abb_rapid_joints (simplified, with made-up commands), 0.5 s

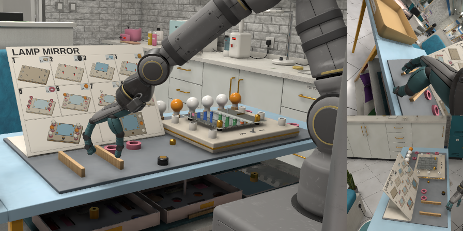R joints -7 18 27 115 -21 12 13, 443 266 931, 0 0 -100, 80 60 0, 48, tips 13 9 104, 20 69 106, 6 70 105. Torso joints 537. Base. Camera -366 649 1234, 80 -55 -24, -56 -83 4
MoveAbsJ [-7.4,18.1,27.0,115.3,-21.4,12.1,13.2], v10, fine, tool0;
g_MoveTo 48.1;
Set_thumb [12.5,8.8,104.3];
Set_index [20.3,69.1,105.5];
Set_middle [5.8,69.8,105.1];
Set_torso [537.5];
Set_base [0.0,0.0,0.0];

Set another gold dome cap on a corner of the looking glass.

MoveAbsJ [-6.9,18.1,27.4,115.4,-21.1,12.1,12.8], v200, fine, tool0;
g_MoveTo 48.2;
Set_thumb [12.8,8.2,104.3];
Set_index [20.3,69.3,105.5];
Set_middle [5.8,69.9,105.0];
Set_base [40.8,-66.8,0.0];
